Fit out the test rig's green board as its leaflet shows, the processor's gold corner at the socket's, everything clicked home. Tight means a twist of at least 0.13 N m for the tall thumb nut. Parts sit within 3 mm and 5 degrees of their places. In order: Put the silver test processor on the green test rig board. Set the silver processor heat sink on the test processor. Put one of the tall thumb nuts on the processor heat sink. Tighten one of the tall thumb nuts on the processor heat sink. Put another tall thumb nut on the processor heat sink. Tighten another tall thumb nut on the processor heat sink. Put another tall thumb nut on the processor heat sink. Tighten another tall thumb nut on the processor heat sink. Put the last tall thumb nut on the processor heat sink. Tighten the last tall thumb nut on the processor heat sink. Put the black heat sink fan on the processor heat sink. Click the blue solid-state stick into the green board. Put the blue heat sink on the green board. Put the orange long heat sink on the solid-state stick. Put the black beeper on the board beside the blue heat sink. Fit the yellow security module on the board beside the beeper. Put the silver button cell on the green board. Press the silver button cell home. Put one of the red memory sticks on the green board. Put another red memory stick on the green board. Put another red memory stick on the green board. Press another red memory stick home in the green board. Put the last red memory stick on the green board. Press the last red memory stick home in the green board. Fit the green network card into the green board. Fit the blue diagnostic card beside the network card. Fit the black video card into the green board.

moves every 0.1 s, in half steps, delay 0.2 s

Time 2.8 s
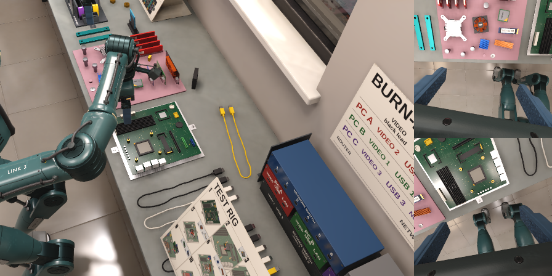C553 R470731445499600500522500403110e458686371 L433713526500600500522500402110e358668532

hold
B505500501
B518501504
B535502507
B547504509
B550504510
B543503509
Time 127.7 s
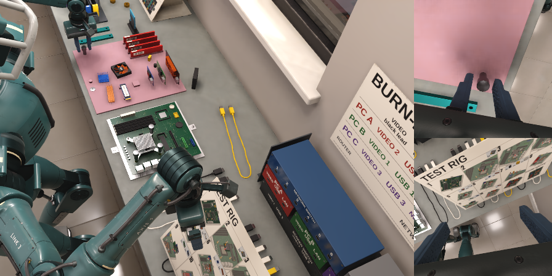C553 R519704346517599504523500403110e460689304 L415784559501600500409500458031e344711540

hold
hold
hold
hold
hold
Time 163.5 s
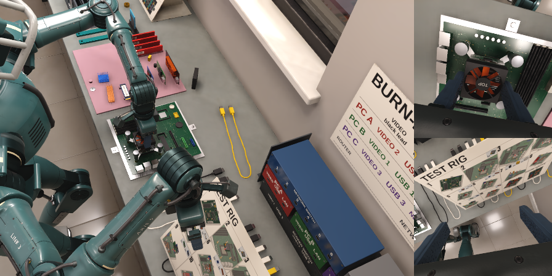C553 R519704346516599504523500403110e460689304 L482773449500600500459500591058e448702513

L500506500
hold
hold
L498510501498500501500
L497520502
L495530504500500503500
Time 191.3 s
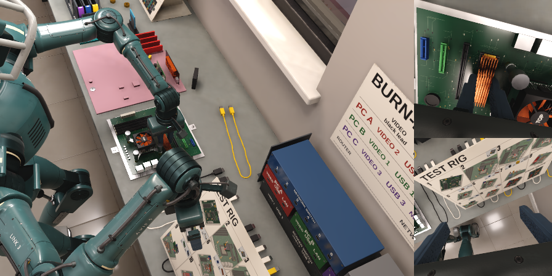C553 R519704346517599504523500403110e460689304 L500785454500600500409500458021e451711508

hold
hold
L500500500
hold
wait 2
L500500500500500500510
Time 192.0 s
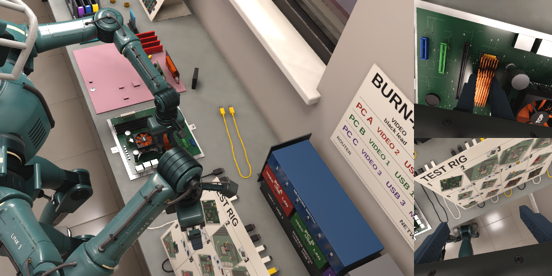C553 R519704346517599504523500403110e460689304 L500785454500600500409500458021e451711508

L500500500500500500508
L500498500
L500478500
L500454500
L499438511
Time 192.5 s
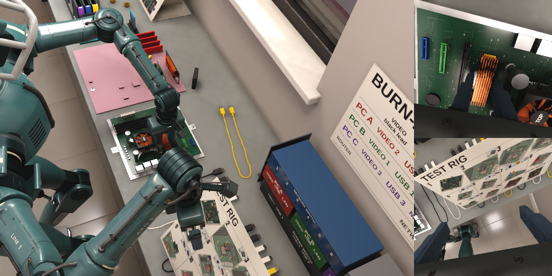C553 R519704346517599504523500403110e460689304 L500785454500600500409500458029e451711508

L497438525500500500496
L492444555
L487452581e462468555
L484466606
L481476619
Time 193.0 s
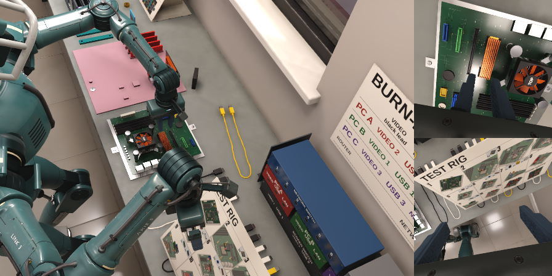C553 R519704346516599504523500403110e460689304 L498770462500600500409500458025e447704514

L480488627
L480494627
L478502628e433500554
L478506628
L480510627
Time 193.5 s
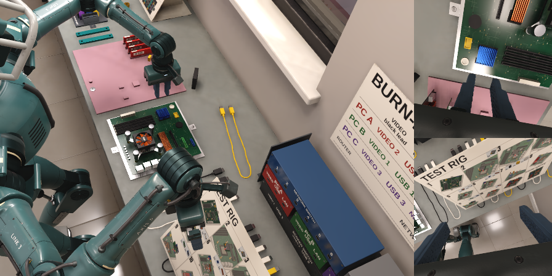C553 R519704346516599504523500403110e460689304 L493765494500600499409500458025e431702532

L480512627
L480518627e452510527
L480522627e460508521
L480526617
L483528605
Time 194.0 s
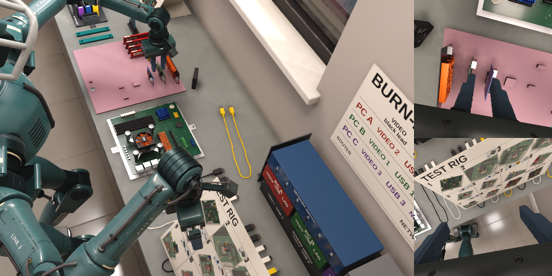C553 R519704346517599504523500403110e460689304 L488768527500600499409500458025e416704542

L487530578
L492532552
L497536525
L499540508
L500530500
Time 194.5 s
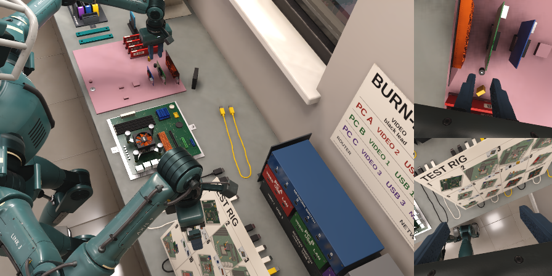C553 R519704346517599504523500403110e460689304 L485776548501600499409500458025e411707544

hold
hold
hold
Re498494497 L500516500e506498495
L500532500
L499538498
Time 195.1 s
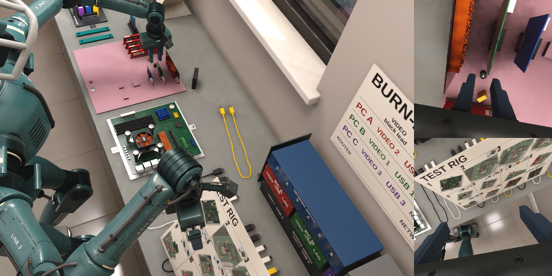C553 R519704346517599504523500403110e460689304 L485781549501600500409500458025e411710544

L499530498
L500516500
hold
hold
L502500499500500500475
